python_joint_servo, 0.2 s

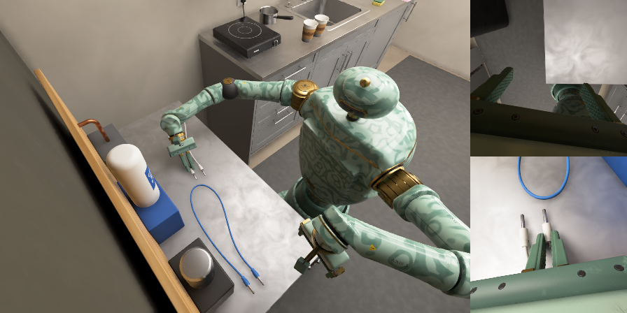R joints 96 47 -90 60 -73 92 -117, 615 -263 16, -4 72 -70, 100 7 1, 11. L joints 157 52 -125 112 163 -113 87, 429 267 195, -12 0 -99, 0 -100 0, 110. Torso joints 211. Base. Camera 715 325 869, -28 -53 -80, -89 45 2
right.servo_j([1.671, 0.817, -1.575, 1.046, -1.269, 1.607, -2.046])
right.gripper.move(0.011)
left.servo_j([2.737, 0.907, -2.178, 1.960, 2.852, -1.974, 1.526])
left.gripper.move(0.110)
torso.move(0.211)
base.move(0.000, 0.000, 0.000)

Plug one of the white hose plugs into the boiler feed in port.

right.servo_j([1.680, 0.820, -1.575, 1.054, -1.274, 1.608, -2.037])
right.gripper.move(0.000)
